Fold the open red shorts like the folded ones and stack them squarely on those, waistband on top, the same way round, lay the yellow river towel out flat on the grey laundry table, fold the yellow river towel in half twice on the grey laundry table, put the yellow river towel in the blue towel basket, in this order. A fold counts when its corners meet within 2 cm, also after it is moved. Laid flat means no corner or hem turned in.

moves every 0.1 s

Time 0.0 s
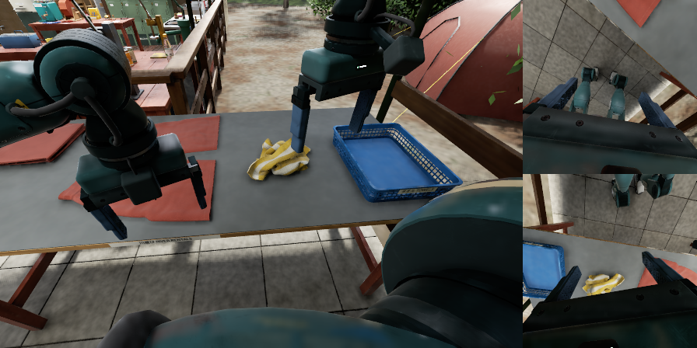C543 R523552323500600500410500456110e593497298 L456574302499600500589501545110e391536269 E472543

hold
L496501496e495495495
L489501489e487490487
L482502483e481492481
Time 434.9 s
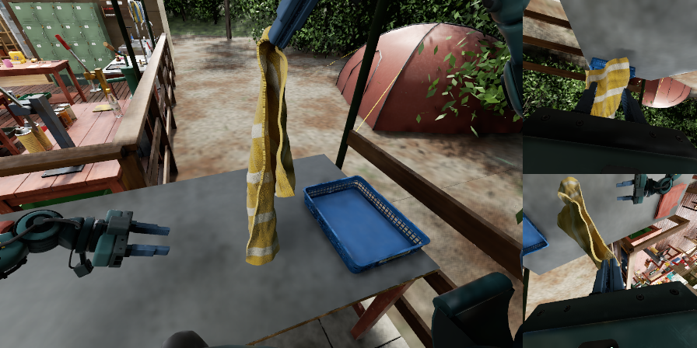C538 R501512336452582531414463465003e582518315 L441612326581553524471500596044e369569245 E482538

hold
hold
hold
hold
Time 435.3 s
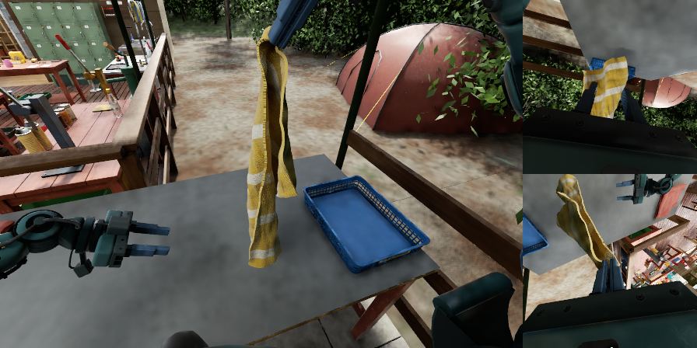C538 R501512336452582531414463465003e582518315 L441612326581553524471500596044e369569245 E482538

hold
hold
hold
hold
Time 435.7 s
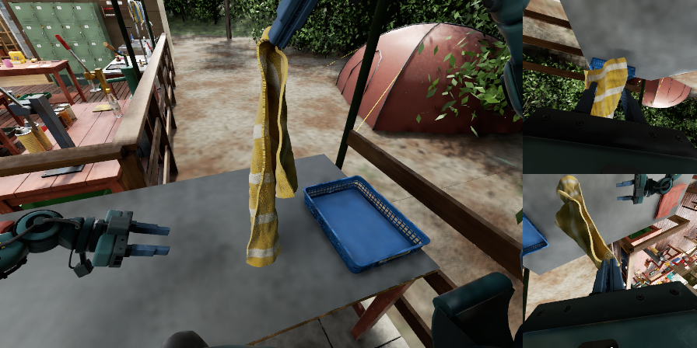C538 R501512336452582531414463465003e582518315 L441612326581553524471500596044e369569245 E482538

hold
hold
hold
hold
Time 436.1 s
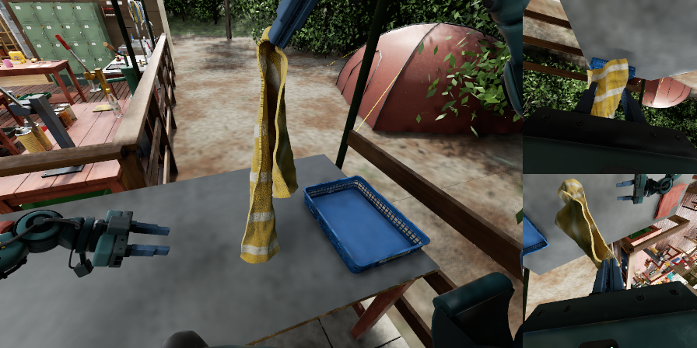C538 R501512336452582531414463465003e582518315 L441612326581553524471500596044e369569245 E482538

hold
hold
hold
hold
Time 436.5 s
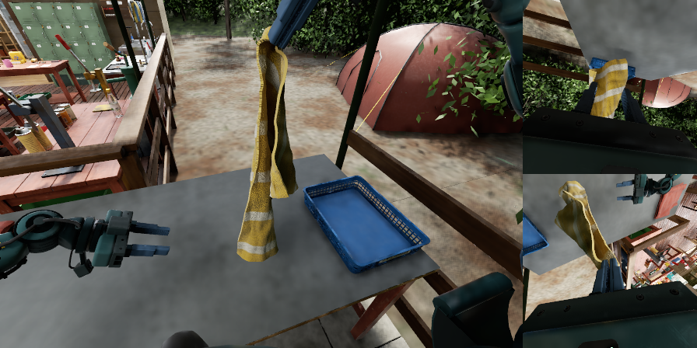C538 R501512336452582531414463465003e582518315 L441612326581553524471500596044e369569245 E482538

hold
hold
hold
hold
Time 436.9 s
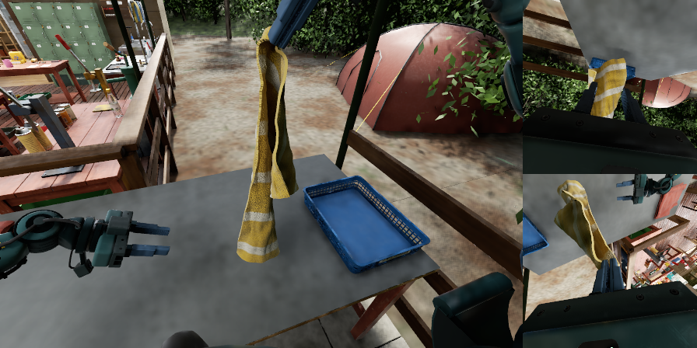C538 R501512336452582531414463465003e582518315 L441612326581553524471500596044e369569245 E482538

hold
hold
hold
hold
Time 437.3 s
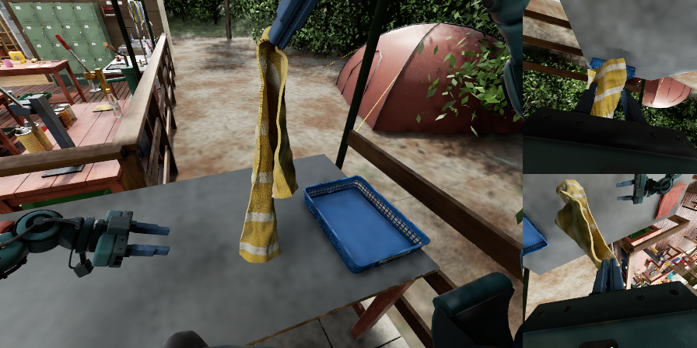C538 R501512336452582531414463465003e582518315 L441612326581553524471500596044e369569245 E482538

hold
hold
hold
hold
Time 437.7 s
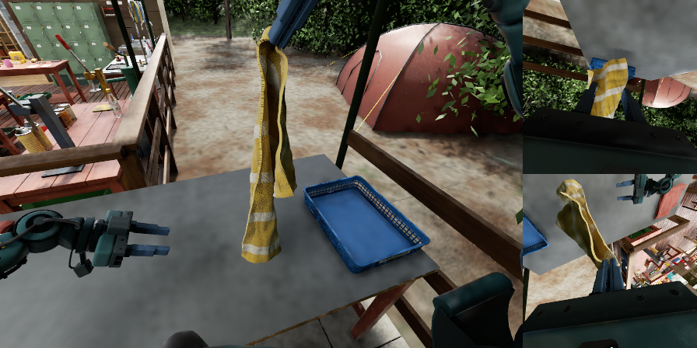C538 R501512336452582531414463465003e582518315 L441612326581553524471500596044e369569245 E482538

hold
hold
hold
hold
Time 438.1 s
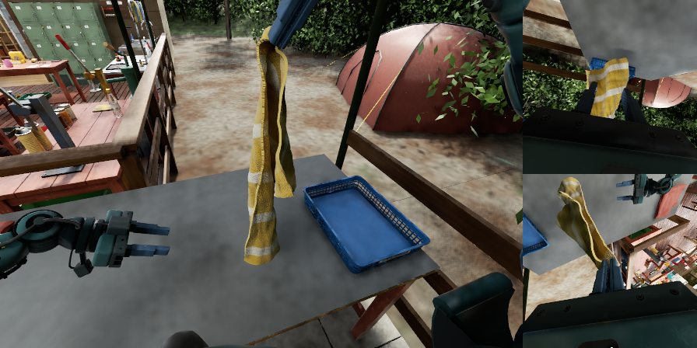C538 R501512336452582531414463465003e582518315 L441612326581553524471500596044e369569245 E482538

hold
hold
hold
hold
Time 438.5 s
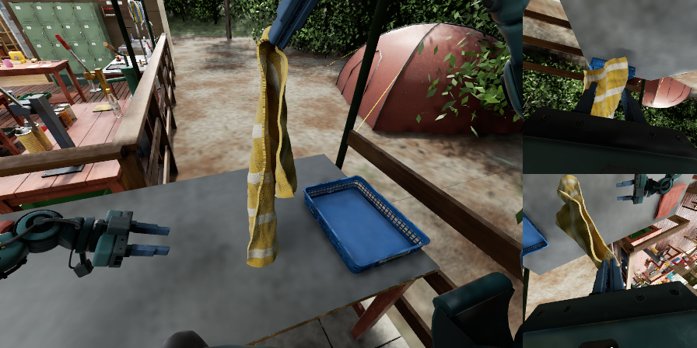C538 R501512336452582531414463465003e582518315 L441612326581553524471500596044e369569245 E482538

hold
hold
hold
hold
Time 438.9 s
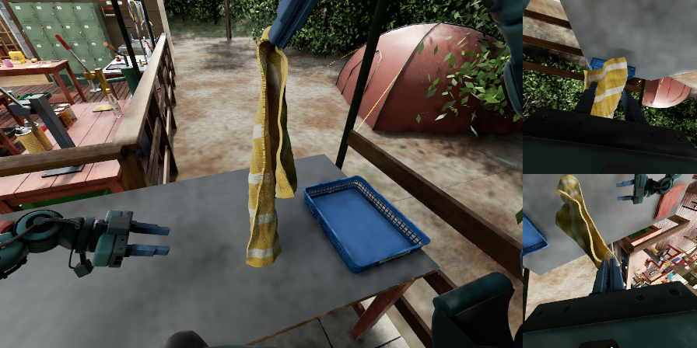C538 R501512336452582531414463465003e582518315 L441612326581553524471500596044e369569245 E482538

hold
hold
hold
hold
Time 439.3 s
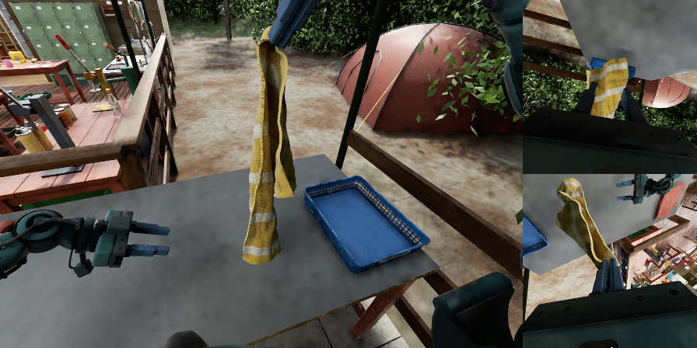C538 R501512336452582531414463465003e582518315 L441612326581553524471500596044e369569245 E482538

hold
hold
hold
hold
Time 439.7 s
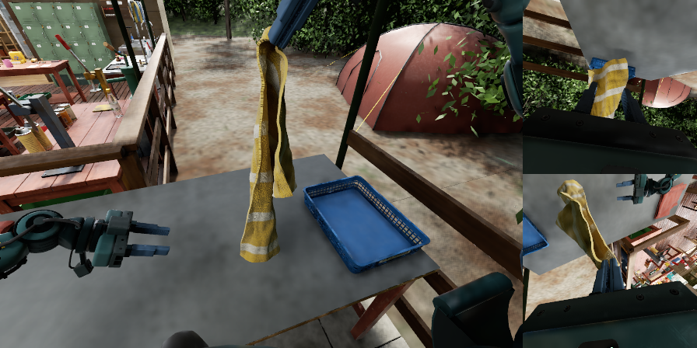C538 R501512336452582531414463465003e582518315 L441612326581553524471500596044e369569245 E482538

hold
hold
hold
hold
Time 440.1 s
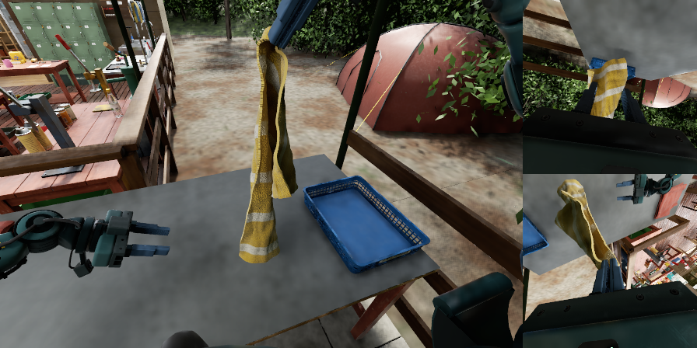C538 R501512336452582531414463465003e582518315 L441612326581553524471500596044e369569245 E482538

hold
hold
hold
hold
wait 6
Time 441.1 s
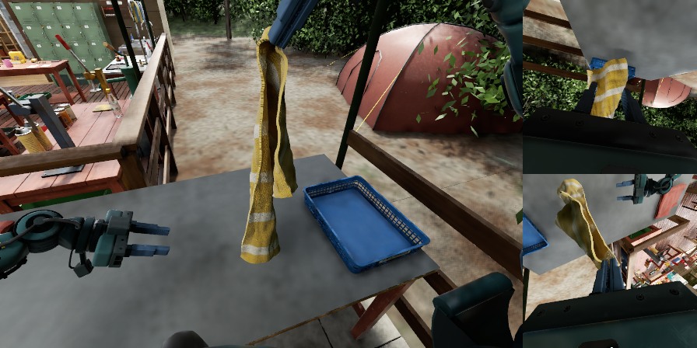C538 R501512336452582531414463465003e582518315 L441612326581553524471500596044e369569245 E482538

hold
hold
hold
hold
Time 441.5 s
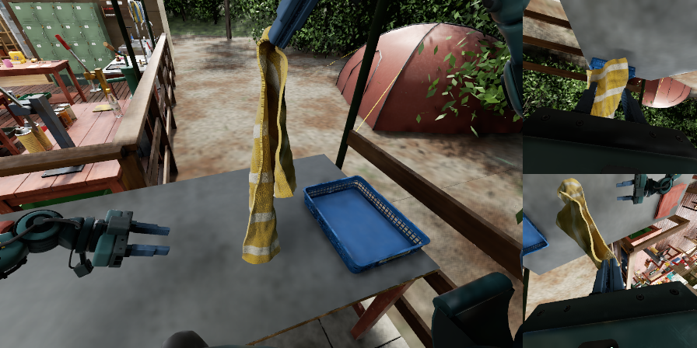C538 R501512336452582531414463465003e582518315 L441612326581553524471500596044e369569245 E482538

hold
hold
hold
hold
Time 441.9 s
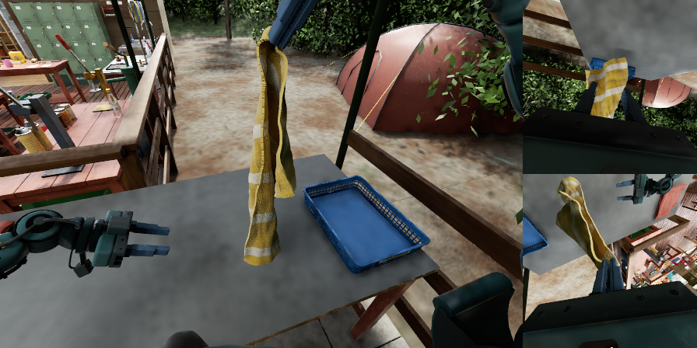C538 R501512336452582531414463465003e582518315 L441612326581553524471500596044e369569245 E482538

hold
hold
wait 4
L503500499500501500504
L505500498
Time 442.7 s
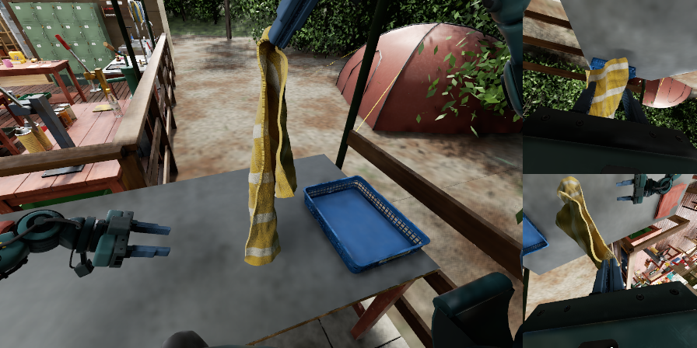C538 R501512336452582531414463465003e582518315 L441612326582553524472500596048e369569245 E482538

L508500498500502499500
L511500498500502498500
L514501497500503498500
L515501497501503498500
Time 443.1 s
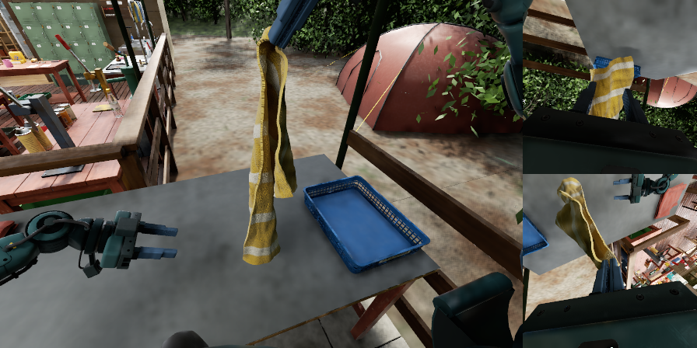C538 R501512336452582531414463465003e582518315 L446612325583551521475501597048e370570246 E482538

L517502496501504497500
L519502496501504497500
L521503496500505497500e506505509
L523503497500505497500e507505511
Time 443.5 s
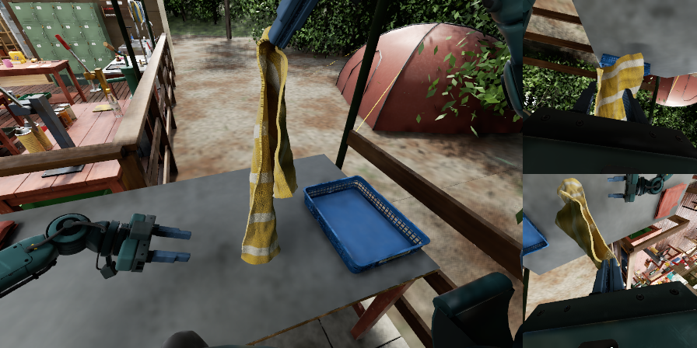C538 R501512336452582532414463465003e582518315 L455613323587547516482501598048e372573249 E482538

L523504497501505496500
L524505497501505496500
L524505497501506496500
L525505498501506496500
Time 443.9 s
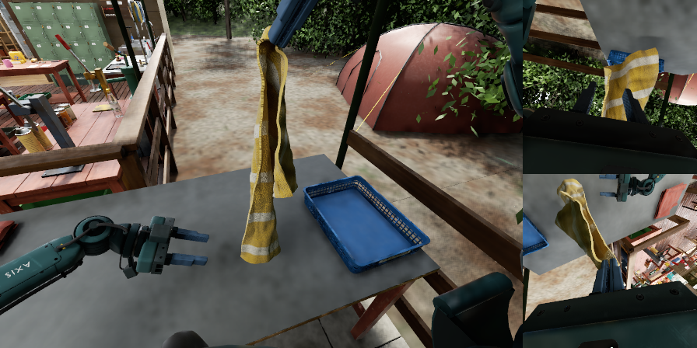C538 R501511336452582532414463465003e582518315 L465615322591541509490500600048e377577253 E482538

L525506498500505496500
L525506499500504497500
L524506500501503498500
L523507500
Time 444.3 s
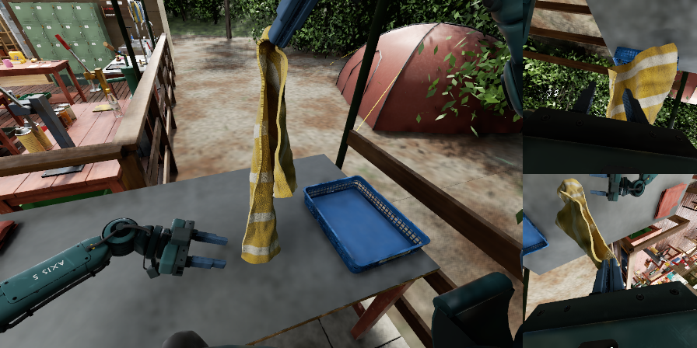C538 R501511336452582532414463465003e582518315 L475617321593538504495500600048e383582258 E482538

L523508500500500500500
L522508501
L520508502
L518508502
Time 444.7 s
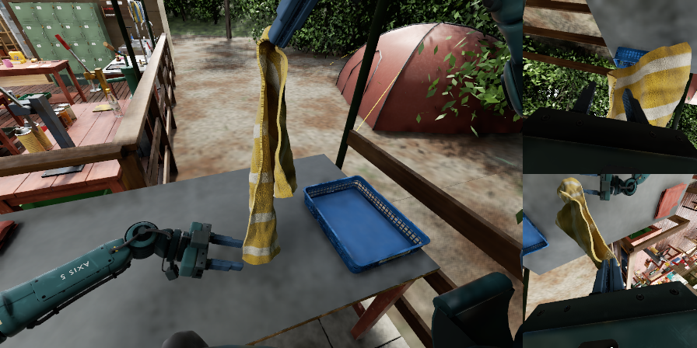C538 R501511336452582532414463465003e582518315 L484620322593538504496500600048e388585262 E482538

L516508501
L514507501
L513506501
L511506502
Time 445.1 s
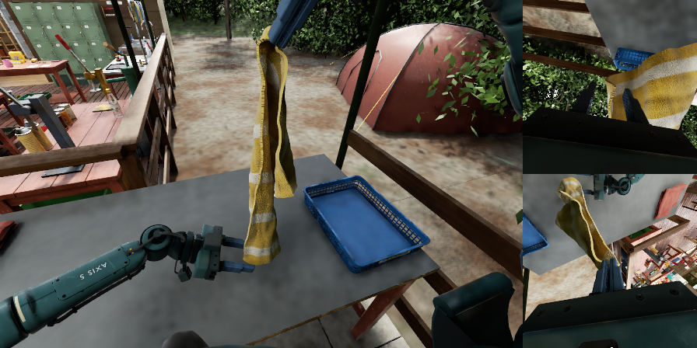C538 R501511336452582532414463465003e582518315 L491624322593538504496500600048e392587264 E482538

L508504501
L505503501
L503502501
hold
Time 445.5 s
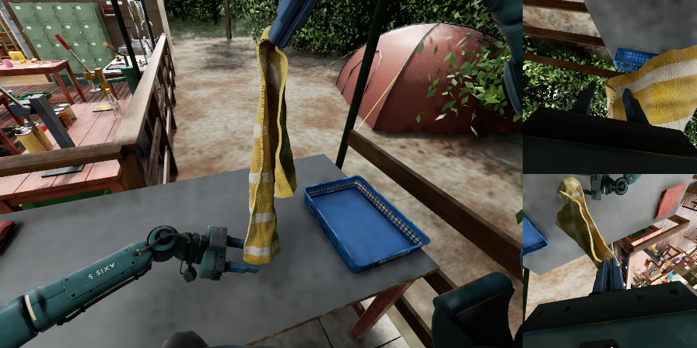C538 R501511336452582531414463465003e582518315 L493625322593538504496500600048e394588265 E482538

L500500500
hold
L500500500500500500460
L500500500500500500460
L500500500500500500460
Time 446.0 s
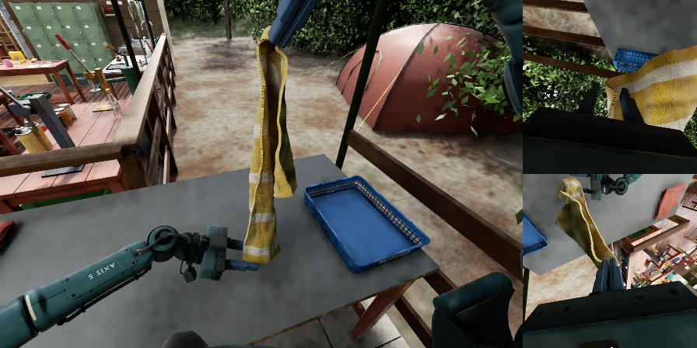C538 R501511336452582531414463465003e582518315 L493625322593538504496500600033e394588265 E482538

L500500500500500500467
hold
hold
hold
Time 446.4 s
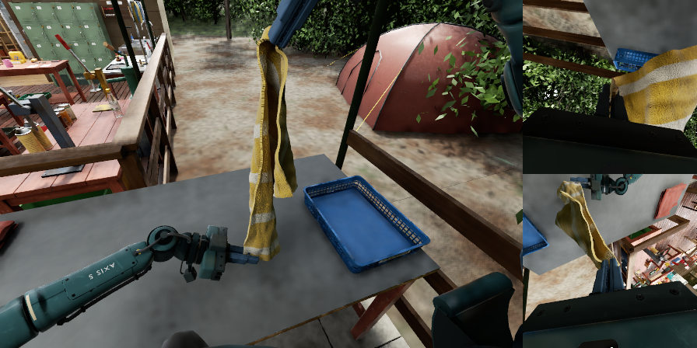C538 R501511336452582531414463465003e582518315 L493625322593538504496500600004e394588265 E482538

hold
hold
hold
hold
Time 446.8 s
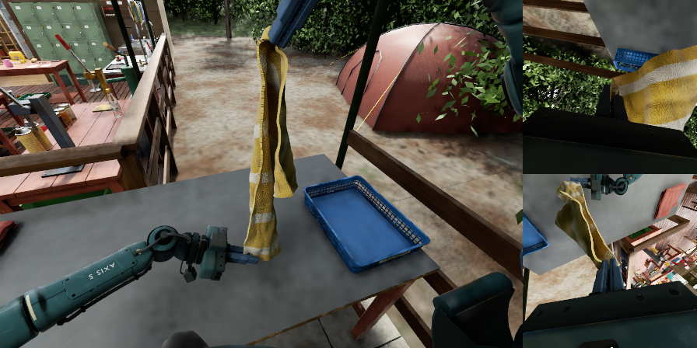C538 R501511336452582531414463465003e582518315 L493625322593538504496500600003e394588265 E482538

hold
hold
hold
hold
hold
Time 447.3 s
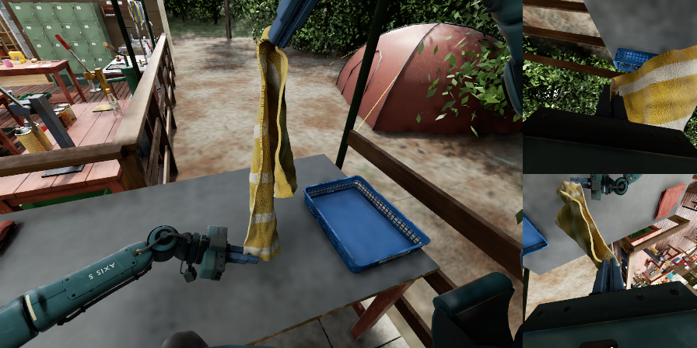C538 R501511336452582531414463465003e582518315 L493625322593538504496500600003e394588265 E482538

hold
hold
R501500500499501501500 L496496499499499501500
R502500501498502501500 L491493497499499503500
R503500501497503502500 L488492497500499503500e487485500
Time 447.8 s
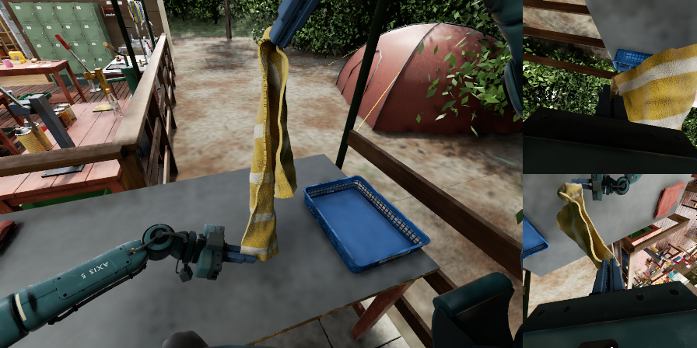C538 R501511337452582531414462467003e583518315 L491624322592540505495501600003e392586265 E482538

R503500501496504502500 L488492497499499503500e487486499
R504500500496504502500 L488491497499499503500
R504500500496504502500 L487490497499499504500
R504499500495504502500 L486490496499499504500
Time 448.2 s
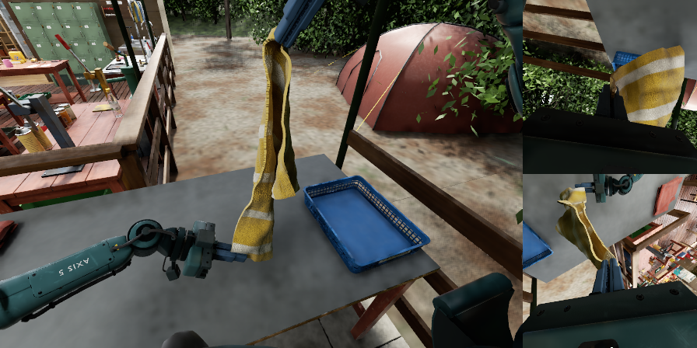C538 R503511337451582529413457476003e584518314 L485619321589545506493501600003e386580264 E482538

R504500501495505502500 L486489496499499504500
R504500501495505502500 L485489496499498504500
R504501500495505503500 L485489496499498505500
R505501500494506503500 L484489496499498505500
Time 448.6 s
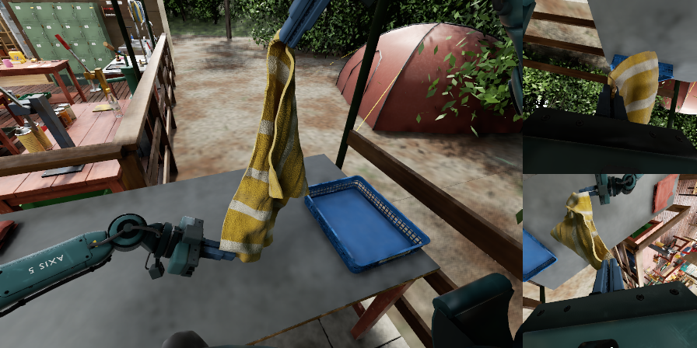C538 R504511337450583526413453484003e585519314 L480615319586550508490502600003e381574262 E482538

R505501500494506503500 L484488495499498505500
R505500501494506503500 L483487495499498505500
R505500500494506503500 L483487495499499505500
R505501500493506503500 L483487495498499506500
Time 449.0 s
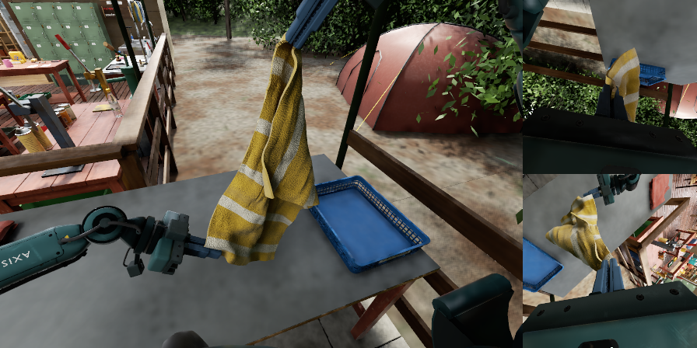C538 R507512337448582523415447498003e587520313 L471609317582557509487502599003e376566259 E482538

R505501500493507503500 L482487494498498506500
R505501500493507503500 L482487494499498506500
R505501499493507503500 L482487494499498506500
R506501499493507503500 L482487494498498506500
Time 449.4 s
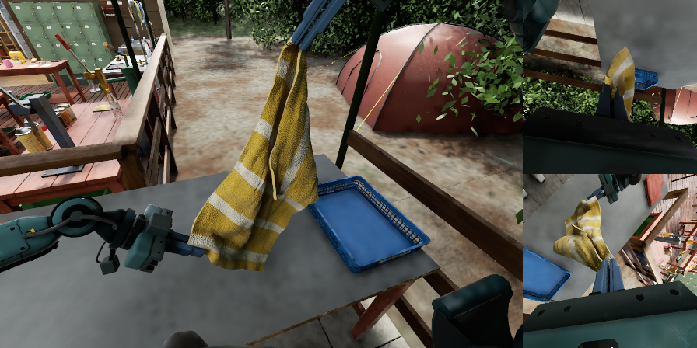C538 R509512337447582520418444512003e589521312 L464603315576564511484503599003e371559256 E482538

R506501499493507503500 L482487494498498506500
R506502499492507502500 L482486493498498507500e492482490
R506503499491507501500 L481486493498498507500e493479491
R506505499491507500500 L481487493498499507500e493482490
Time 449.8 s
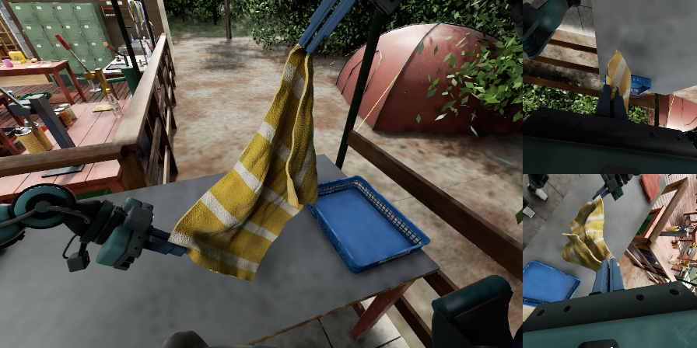C538 R511513336446583516421444525003e591522311 L456598313570571511481503598003e368552252 E482538

R506507498492507500500 L481487494498499507500
R507509498492508501500e508502495 L480486494498498507500
R507510498491508501500 L480486494498498507500
R507510498491507501500 L481487493498499508500
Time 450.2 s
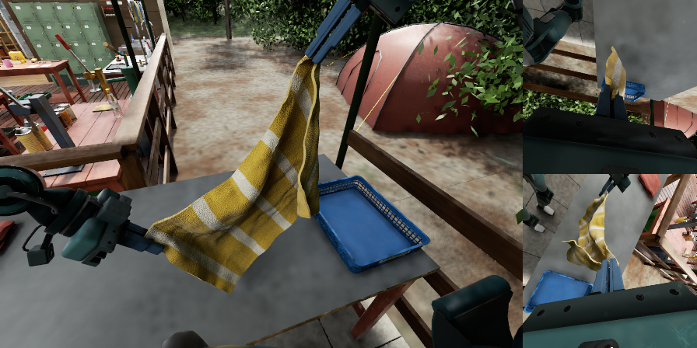C538 R514517335446584511426447542003e593524310 L447592310561579510478504598003e365546247 E482538

R507511499491507500500 L482487493498499508500
R507513498491508500500 L482487494498498507500
R507513497491508500500 L482487493498498507500
R506513497491508501500 L482487492498498508500
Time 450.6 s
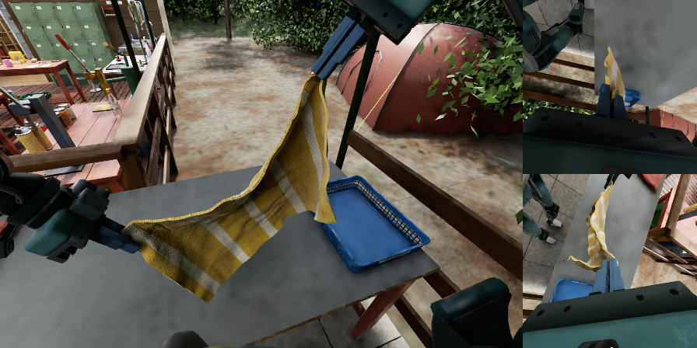C538 R517523335447584506432453557003e597527308 L439586307551585510476504597003e364541244 E482538

R506514497491508501500 L484488493498499508500
R506514496492507500500 L485489493498499507500
R506514496492507500500 L486488492498498507500
R505513496491507501500 L487488492498498507500
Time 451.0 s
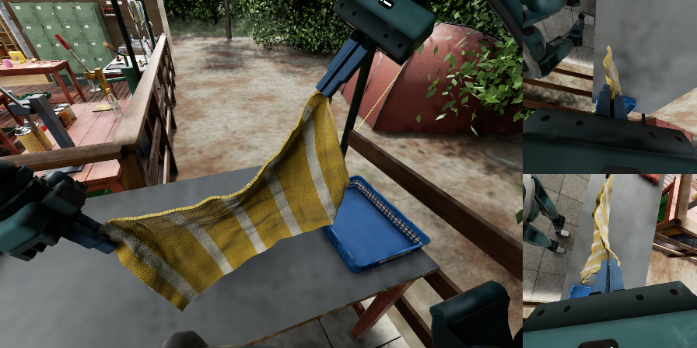C538 R519529333446584501440460569003e600530306 L433581304542591509473503596003e363538241 E482538

R505513496491508501500 L488489492497499507500
R505514495492507499500 L489490492497499506500
R504513495492507498500 L490490492497500506500
R503513494492507497500 L490490491497500505500
